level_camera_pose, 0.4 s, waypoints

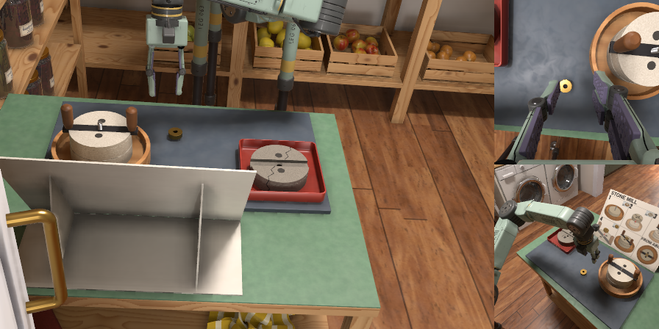R -109 720 1115, 2 96 -26, -99 -2 -15, 44. Camera 886, 6 64 77, 100 -10 0
R473680529502596474401498485044

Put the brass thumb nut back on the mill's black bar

R479706534500600500402500480044
